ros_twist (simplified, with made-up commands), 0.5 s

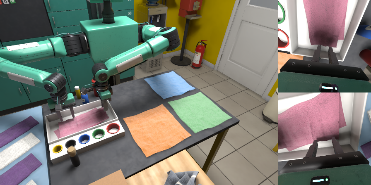R 422 -385 40, -1 0 -100, 3 -100 0, 46. L 451 -197 54, 0 -3 -100, -100 0 0, 24. Base. Camera 1124 -344 667, -70 37 -61, 46 89 1

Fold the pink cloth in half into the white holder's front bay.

right_twist: {linear: {x: 0.009, y: -0.001, z: -0.012}, angular: {x: 0.00, y: 0.00, z: 0.27}}
right_gripper: {position: 0.070}
left_twist: {linear: {x: -0.008, y: -0.002, z: 0.008}, angular: {x: -0.13, y: 0.01, z: 0.00}}
left_gripper: {position: 0.047}
cmd_vel: {linear: {x: 0.000, y: 0.000}, angular: {z: 0.000}}
